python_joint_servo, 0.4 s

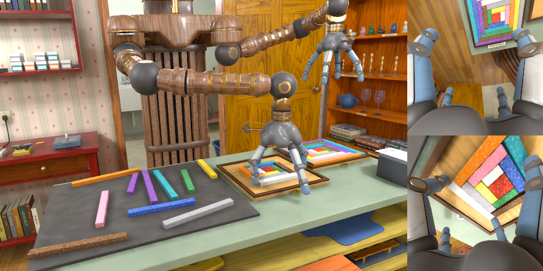R joints 4 82 -91 70 83 -86 -25, 728 137 35, -1 -1 -100, -3 100 -1, 146, tips 0 -85 179, 128 0 171, 0 81 179, -128 0 171. L joints 97 103 -76 118 108 -96 148, 465 553 297, 0 0 -100, 57 -82 0, 195, tips 0 110 179, 110 0 179, 0 -110 179, -110 0 179. Torso joints 318. Camera 1461 -349 418, -91 30 -27, 32 95 -4
right.servo_j([0.061, 1.434, -1.592, 1.220, 1.450, -1.508, -0.440])
right.gripper.move(0.146)
right.move_thumb(0.000, -0.085, 0.179)
right.move_index(0.128, 0.000, 0.171)
right.move_middle(0.000, 0.081, 0.179)
right.move_ring(-0.128, 0.000, 0.171)
left.servo_j([1.691, 1.800, -1.325, 2.054, 1.887, -1.672, 2.586])
left.gripper.move(0.195)
left.move_thumb(0.000, 0.110, 0.179)
left.move_index(0.110, 0.000, 0.179)
left.move_middle(0.000, -0.110, 0.179)
left.move_ring(-0.110, 0.000, 0.179)
torso.move(0.318)

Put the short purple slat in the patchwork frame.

right.servo_j([0.103, 1.476, -1.589, 1.292, 1.481, -1.530, -0.447])
right.gripper.move(0.155)
right.move_thumb(0.000, -0.088, 0.179)
right.move_index(0.144, 0.000, 0.159)
right.move_middle(0.000, 0.087, 0.179)
right.move_ring(-0.144, 0.000, 0.159)
